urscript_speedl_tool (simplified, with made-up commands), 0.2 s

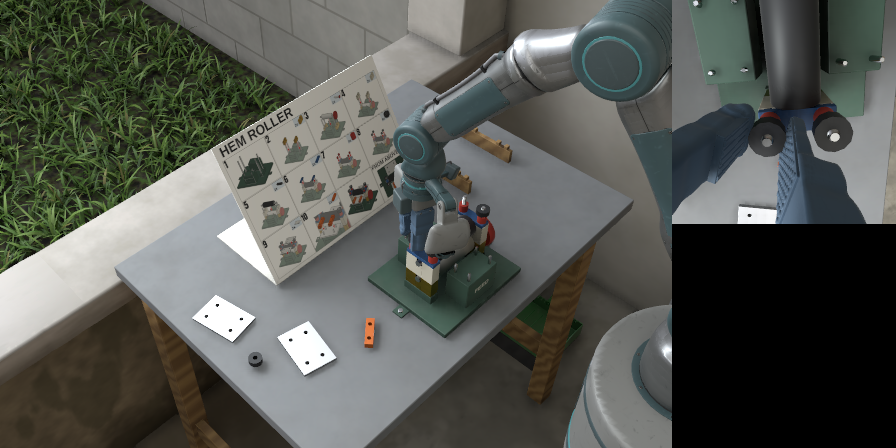R 116 1039 967, 1 100 0, 38 0 -93, 23. Base. Camera 1189, -2 72 70, 100 3 0

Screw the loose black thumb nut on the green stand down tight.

speedl(in_tool([0.000, 0.002, 0.000, 0.02, 0.01, 0.00]), a=5)
rq_move(147)
set_base([0.000, 0.000, 0.00])
